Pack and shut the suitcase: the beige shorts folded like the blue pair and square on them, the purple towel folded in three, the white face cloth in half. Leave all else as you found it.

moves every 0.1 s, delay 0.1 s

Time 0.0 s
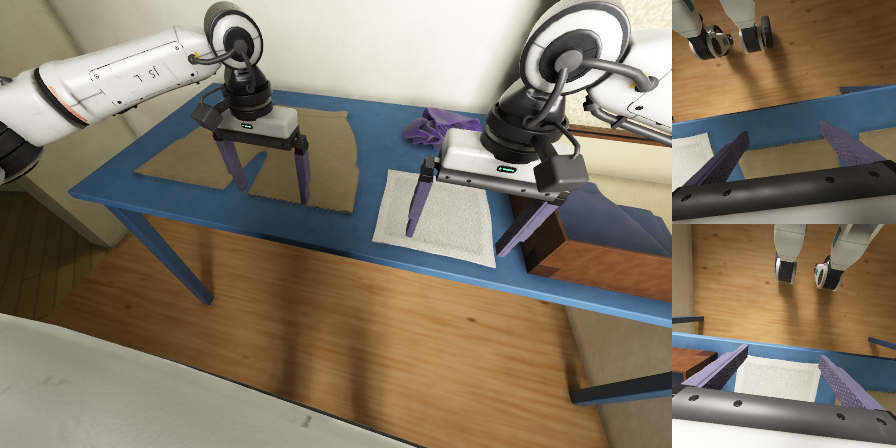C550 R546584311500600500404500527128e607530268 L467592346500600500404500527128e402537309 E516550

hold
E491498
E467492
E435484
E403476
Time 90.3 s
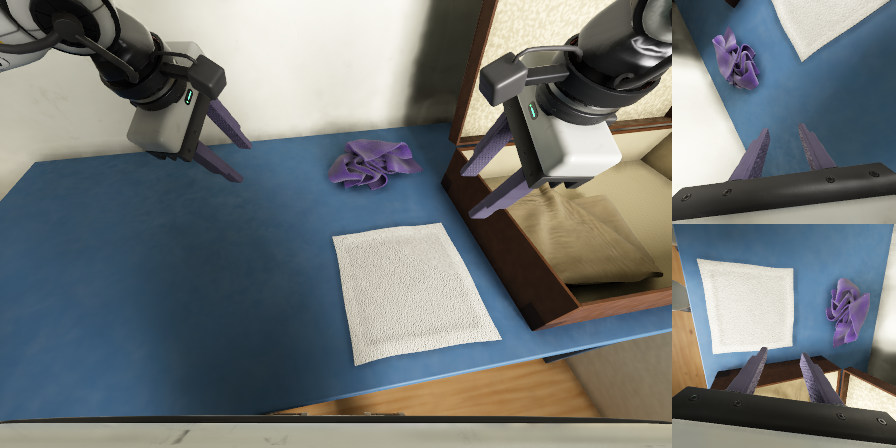C552 R551569320500596529500471596060e620521274 L461572344518588544480547414052e384526279 E500552

L533508537511512495500e511510512
L533509536511512495495e511510511
L533510534510513495500
L533511534510513495500
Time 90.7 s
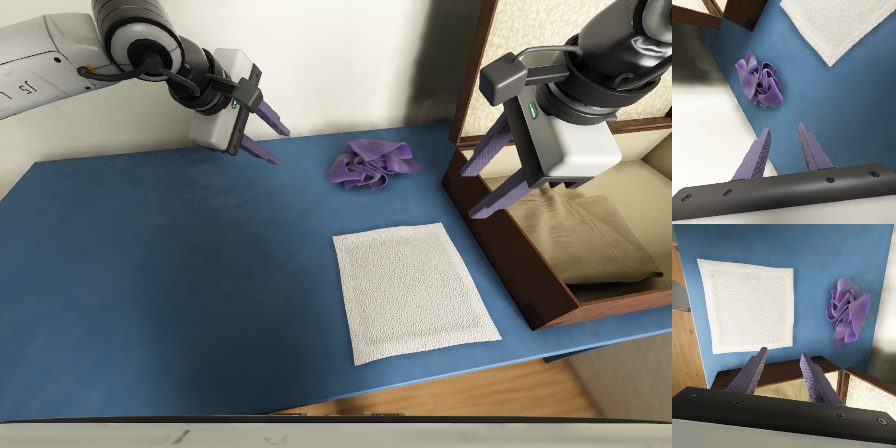C552 R551569320499596529500471596060e620521274 L476575360533579551469560427047e390531286 E500552

L533513533511513494500
L533514532511513494495
L533514531511513495500
L533516530511513495500
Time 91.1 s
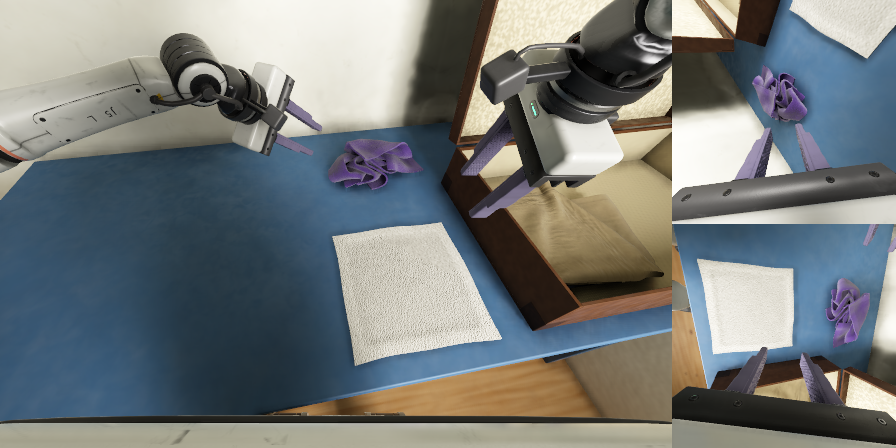C552 R551569320500596529500471596060e620521274 L490581375549568554461573444042e398539291 E500552

L532519528510512495500
L530522526509510495496
L526524522508509496500
L522525518506507497500
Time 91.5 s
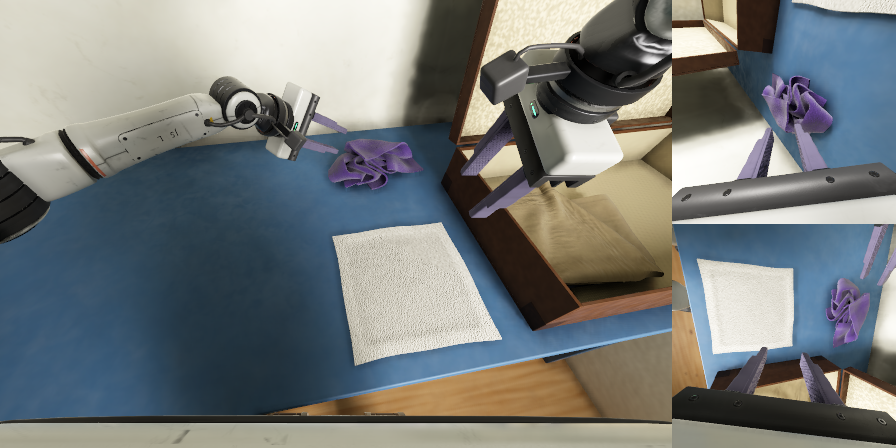C552 R551569320500596529500471596060e620521274 L503591386562557553458582461038e410549295 E500552

L516521512505505497500
L510514508503503498500
L504506504
L502501501501500500500
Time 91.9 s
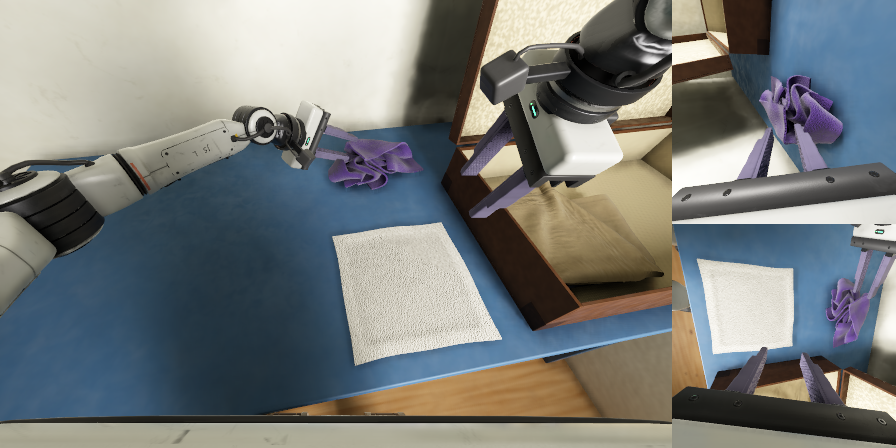C552 R551569320499596529500471596060e620521274 L509598390567553552458585467038e416555296 E500552

hold
hold
L502501502
L505502504
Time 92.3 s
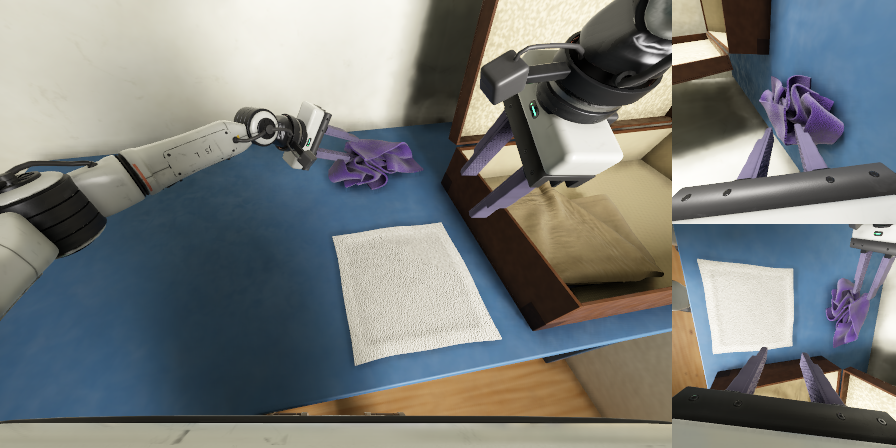C552 R551569320499596529500471596060e620521274 L509598390567553553458585467038e417555296 E500552

L509503505
L511503506
L511503508
L511502508
